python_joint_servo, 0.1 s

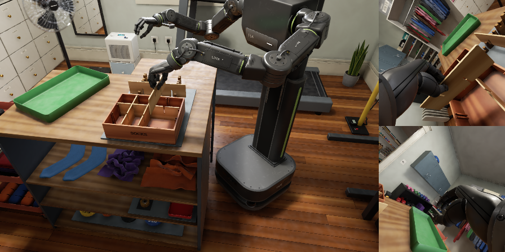R joints -10 46 31 113 75 -33 -21, 519 -440 813, 76 12 -64, 63 10 77, 20, tips 12 23 104, 20 55 105, 6 56 105, -9 34 55, -18 33 50. L joints 78 19 -72 77 56 -55 11, 662 -12 775, 28 1 -96, -69 70 -19, 0, tips 12 -32 104, 19 -43 105, 5 -43 105, -9 -36 47, -19 -35 43. Torso joints 757. Base. Camera 1047 800 1320, -42 -64 -64, -83 56 -2
right.servo_j([-0.172, 0.800, 0.550, 1.967, 1.315, -0.581, -0.366])
right.gripper.move(0.020)
right.move_thumb(0.012, 0.023, 0.104)
right.move_index(0.020, 0.055, 0.105)
right.move_middle(0.006, 0.056, 0.105)
right.move_ring(-0.009, 0.034, 0.055)
right.move_little(-0.018, 0.033, 0.050)
left.servo_j([1.364, 0.334, -1.263, 1.349, 0.971, -0.959, 0.196])
left.gripper.move(0.000)
left.move_thumb(0.012, -0.032, 0.104)
left.move_index(0.019, -0.043, 0.105)
left.move_middle(0.005, -0.043, 0.105)
left.move_ring(-0.009, -0.036, 0.047)
left.move_little(-0.019, -0.035, 0.043)
torso.move(0.757)
base.move(0.000, 0.000, 0.000)

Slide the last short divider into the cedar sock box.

right.move_little(-0.018, 0.032, 0.051)
left.servo_j([1.320, 0.339, -1.284, 1.367, 0.902, -0.948, 0.252])
left.move_thumb(0.017, -0.061, 0.090)
left.move_index(0.015, -0.026, 0.097)
left.move_middle(0.004, -0.030, 0.096)
left.move_ring(-0.009, -0.036, 0.046)
left.move_little(-0.018, -0.035, 0.043)
